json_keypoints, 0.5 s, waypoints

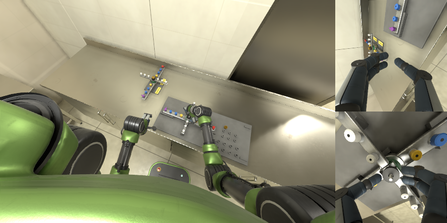R 539 -44 79, 6 4 -100, -66 -75 -7, 38, tips 0 -27 128, 12 28 131, -12 28 131. L 394 220 212, 77 0 -64, -64 0 -77, 13, tips 0 16 145, 12 -14 146, -12 -14 146. Base. Camera 95 16 941, 46 12 -88, 24 -97 0
{"right": {"points": [531.8, -48.1, 198.5, 558.3, -22.0, 80.8, 520.3, -65.5, 76.9], "thumb": [0.0, -26.9, 128.1], "index": [11.5, 27.8, 131.2], "middle": [-11.5, 28.4, 131.3]}, "left": {"points": [302.5, 220.3, 289.1, 383.6, 220.2, 199.2, 404.9, 220.2, 224.5], "thumb": [0.0, 15.8, 145.1], "index": [11.5, -14.4, 146.5], "middle": [-11.5, -14.4, 146.5]}, "base": [0.0, 0.0, 0.000]}

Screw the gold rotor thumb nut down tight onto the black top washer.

{"right": {"points": [531.6, -48.3, 216.9, 559.9, -19.8, 99.4, 518.1, -67.7, 95.0], "thumb": [0.0, -30.9, 128.6], "index": [11.5, 30.3, 130.2], "middle": [-11.5, 30.4, 130.3]}, "left": {"points": [302.3, 220.1, 289.2, 383.4, 220.1, 199.2, 404.9, 220.1, 224.8], "thumb": [0.0, 16.1, 145.1], "index": [11.5, -14.8, 146.6], "middle": [-11.5, -14.8, 146.6]}, "base": [0.0, 0.0, -0.001]}
